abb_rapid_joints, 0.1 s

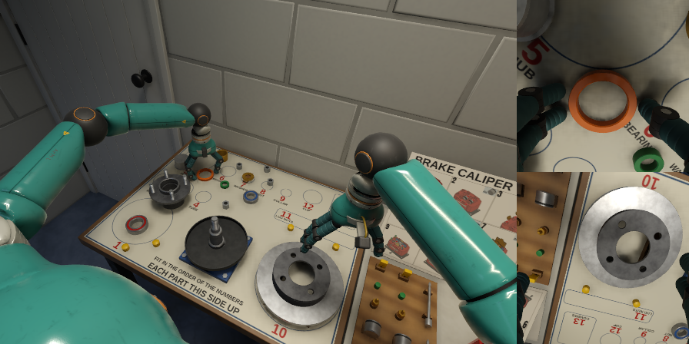R joints 117 95 -62 116 115 -104 -57, 416 -304 216, -1 0 -100, -33 94 0, 126, tips 0 -75 146, 12 74 147, -12 74 147. L joints 118 50 -96 62 -73 77 -10, 650 194 17, 0 0 -100, 71 -70 0, 64, tips 0 40 145, 12 -40 147, -12 -40 147. Torso joints 373. Base. Camera 40 -269 710, 68 29 -67, 43 -90 5
T_ROB_R: MoveAbsJ [117.4,95.3,-62.1,116.1,114.7,-104.1,-56.9], vmax, fine, tool0;
T_ROB_R: g_MoveTo 126.1;
T_ROB_R: Set_thumb [0.0,-75.3,145.6];
T_ROB_R: Set_index [11.5,74.4,146.5];
T_ROB_R: Set_middle [-11.5,74.2,146.6];
T_ROB_L: MoveAbsJ [118.2,49.8,-96.4,61.7,-73.5,77.2,-9.8], vmax, fine, tool0;
T_ROB_L: g_MoveTo 63.7;
T_ROB_L: Set_thumb [0.0,40.5,145.4];
T_ROB_L: Set_index [11.5,-40.4,146.8];
T_ROB_L: Set_middle [-11.5,-40.3,146.8];
Set_torso [373.0];
Set_base [0.0,0.0,0.0];

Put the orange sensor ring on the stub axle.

T_ROB_R: MoveAbsJ [117.4,95.2,-62.1,116.0,114.6,-104.1,-56.9], vmax, fine, tool0;
T_ROB_R: Set_thumb [0.0,-75.2,145.6];
T_ROB_R: Set_index [11.5,74.3,146.6];
T_ROB_R: Set_middle [-11.5,74.1,146.7];
T_ROB_L: MoveAbsJ [118.0,49.8,-96.4,61.7,-73.5,76.9,-9.8], vmax, fine, tool0;
T_ROB_L: g_MoveTo 55.0;
T_ROB_L: Set_thumb [0.0,35.5,145.4];
T_ROB_L: Set_index [11.5,-35.5,146.8];
T_ROB_L: Set_middle [-11.5,-35.4,146.8];
Set_base [0.1,-0.1,0.0];
